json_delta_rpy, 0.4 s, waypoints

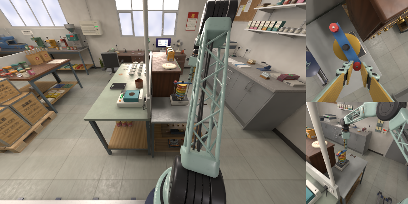R 547 -794 303, 0 0 -100, 20 -98 0, 28. Base. Camera 46 155 805, 59 -50 -63, -65 -76 0

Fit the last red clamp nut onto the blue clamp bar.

{"arm": {"position": {"x": -0.7, "y": 0.6, "z": -1.0}, "rotation": {"roll": 0.0, "pitch": -0.1, "yaw": -37.2}, "grip": 0.00}, "base": {"forward": 0.2, "left": 0.2, "turn_left": 0.0}}
